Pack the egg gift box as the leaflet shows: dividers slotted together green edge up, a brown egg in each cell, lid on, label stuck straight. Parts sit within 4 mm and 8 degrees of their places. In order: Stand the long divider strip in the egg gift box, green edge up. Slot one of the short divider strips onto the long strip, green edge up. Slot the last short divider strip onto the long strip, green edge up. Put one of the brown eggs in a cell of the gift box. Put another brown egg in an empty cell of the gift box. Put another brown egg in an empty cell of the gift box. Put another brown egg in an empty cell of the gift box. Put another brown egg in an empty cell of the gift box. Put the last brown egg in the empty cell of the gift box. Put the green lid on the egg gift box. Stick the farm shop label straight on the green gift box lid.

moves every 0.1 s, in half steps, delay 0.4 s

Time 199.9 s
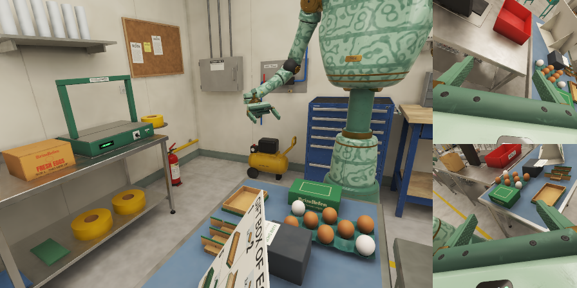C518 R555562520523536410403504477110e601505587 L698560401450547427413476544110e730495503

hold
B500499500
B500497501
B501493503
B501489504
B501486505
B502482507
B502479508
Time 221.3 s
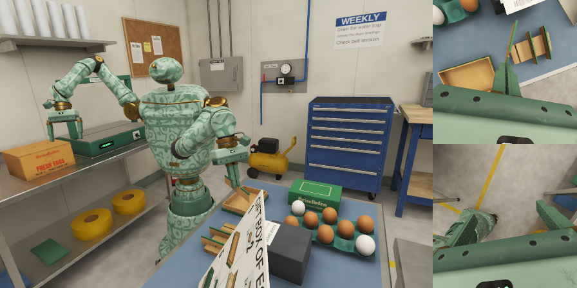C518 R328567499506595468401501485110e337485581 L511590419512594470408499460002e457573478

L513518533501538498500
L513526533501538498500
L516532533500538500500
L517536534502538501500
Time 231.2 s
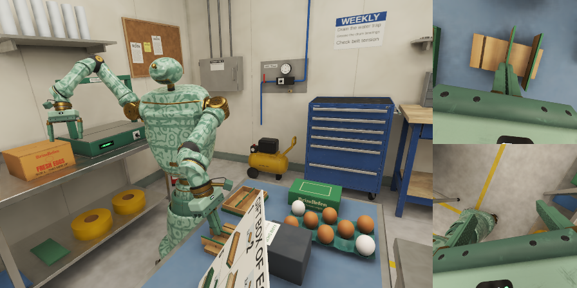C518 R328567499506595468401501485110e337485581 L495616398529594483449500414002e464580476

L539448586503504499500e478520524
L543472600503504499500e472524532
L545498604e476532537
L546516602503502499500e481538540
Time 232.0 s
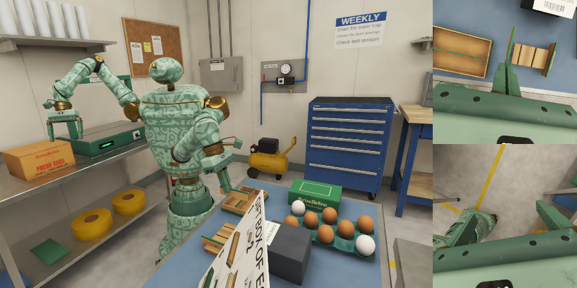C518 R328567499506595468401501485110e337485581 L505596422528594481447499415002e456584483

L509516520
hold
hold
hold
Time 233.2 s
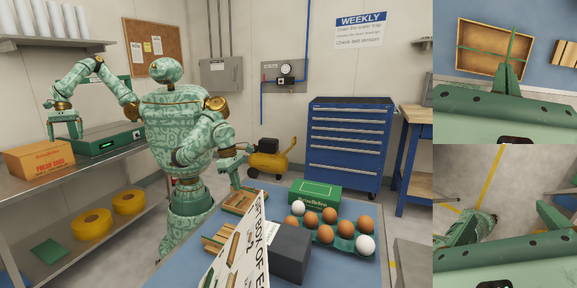C518 R328567499506595468401501485110e337485581 L513608442520597488445501416002e455591490

L500510500
L502508501
L503504499
L504504498498500499500
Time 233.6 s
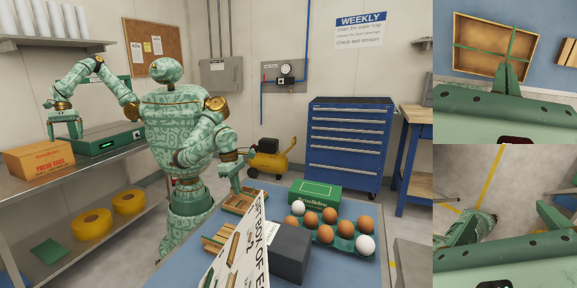C518 R328567499506595468401501485110e337485581 L513612442518598489445501416002e456594491

L504504498498500496500
L504506500495500492500
L502508501493500491500
L499510502492500490500
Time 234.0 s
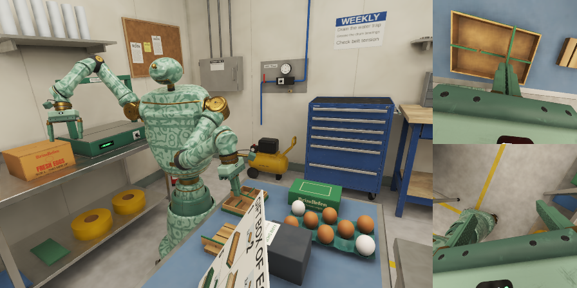C518 R328567499506595468401501485110e337485581 L513613442518598489445501416002e457595491

L499510502492500490500
L499512502495500492500
L499512502498500496500
L499514502
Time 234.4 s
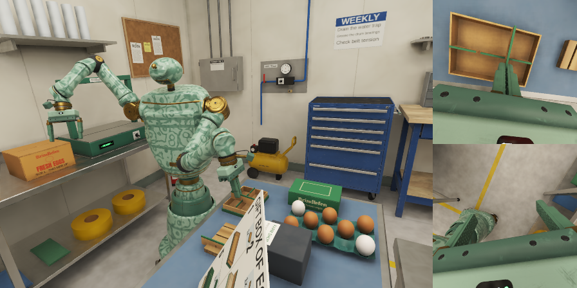C518 R328567499506595468401501485110e337485581 L513615442525596485446501416002e459601496

L501512503
L502512501
L500508500
L500506500
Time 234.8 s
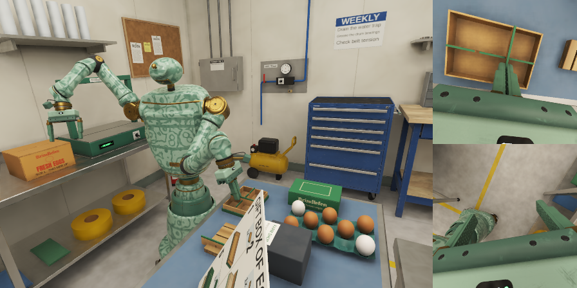C518 R328567499506595468401501485110e337485581 L513617442528594482446501416002e461605500

hold
hold
hold
L499502502500500500511
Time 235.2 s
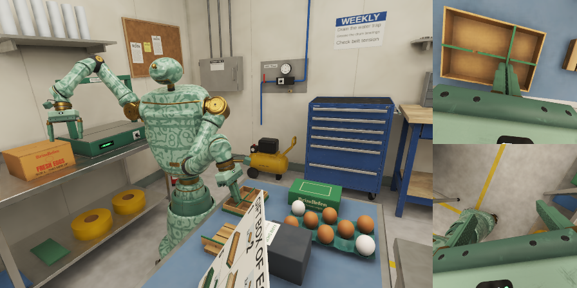C518 R328567499506595468401501485110e337485581 L513619442528594482445500416002e463607501

hold
hold
hold
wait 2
L502484501
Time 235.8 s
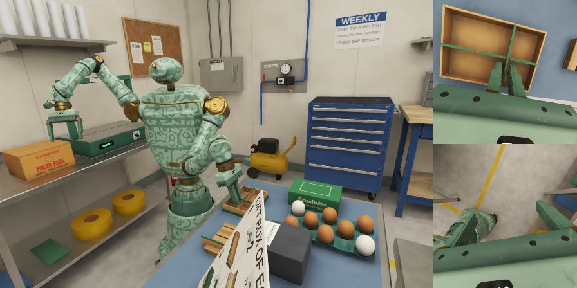C518 R328567499506595468401501485110e337485581 L513619442528594482445500416013e463607502

L501466498
L496446491
L490434478
L478438452
L464448427501498498509
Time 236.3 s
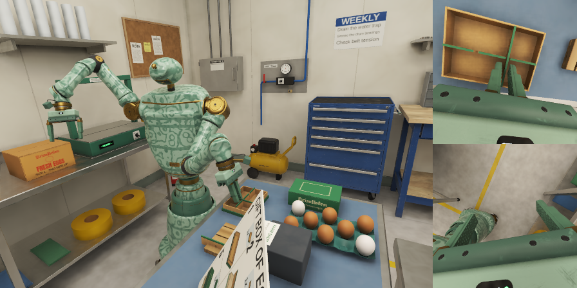C518 R328567499506595468401501485110e337485581 L513616442528594482445500416013e461605500

L459458413
L456466409498498499500
L456480406
L452494404497498501500
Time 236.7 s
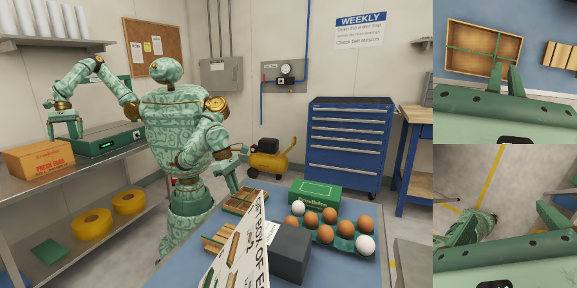C518 R328567499506595468401501485110e337485581 L509604432528594483446501416022e458594490

L453510407e564484455
L455522411497498501500e566478456
L464530420499498502500
L467530431499498502500
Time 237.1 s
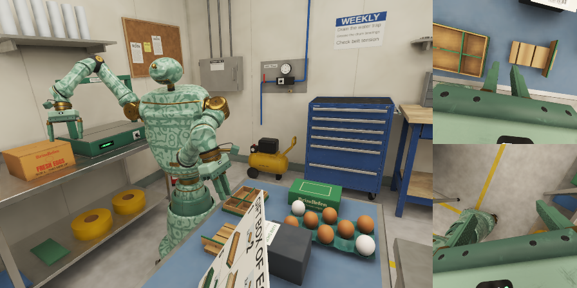C518 R328567499506595468401501485110e337485581 L501599415529594483447501415022e462588482

L474522450
L481514465496500502500
L490508482
hold
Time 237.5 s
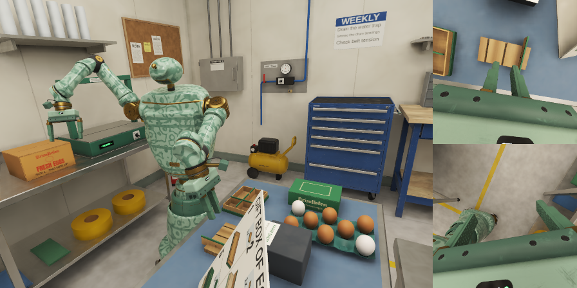C518 R328567499506595468401501485110e337485581 L491604394530594485449502414022e476579471

hold
hold
L500514496
L499530490499500502500
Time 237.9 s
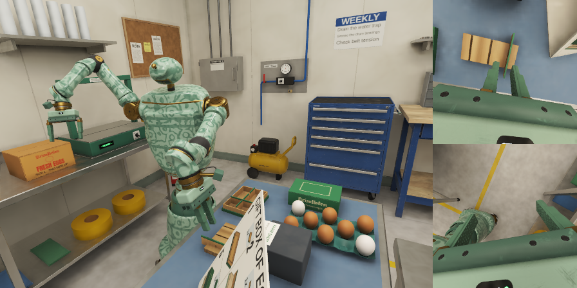C518 R328567499506595468401501485110e337485581 L489606390529594483449501414022e477574469

L501542491
L500546496
L500540500
L500530500
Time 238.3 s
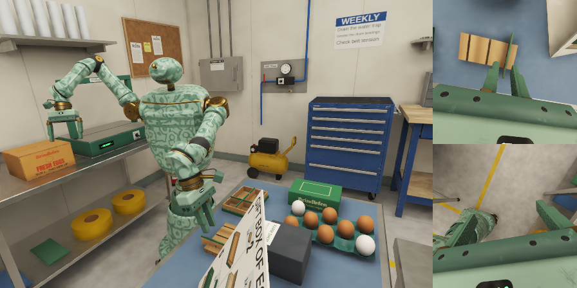C518 R328567499506595468401501485110e337485581 L489609388529594483449500414022e477574468

L500516500
L502504501498500499500
hold
L499498502500500500478
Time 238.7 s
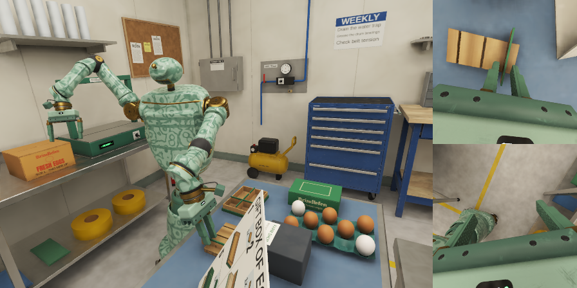C518 R328567499506595468401501485110e337485581 L489618388529594483449500414022e478576469

hold
hold
hold
hold
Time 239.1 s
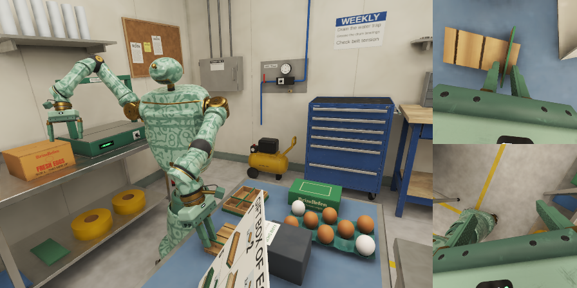C518 R328567499506595468401501485110e337485581 L489618388529594482449500414022e478576469

hold
hold
hold
hold
hold
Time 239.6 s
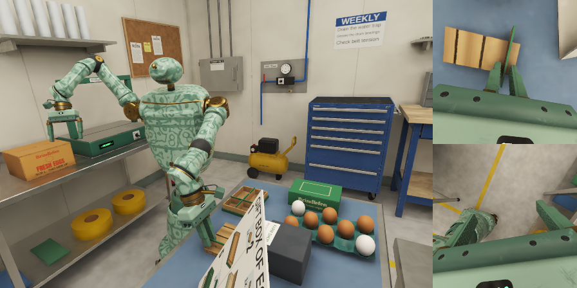C518 R328567499506595468401501485110e337485581 L489618388529594482449500414002e478576469

L500484500
L502466501
L506444510
L513428524
L524428549500502500500
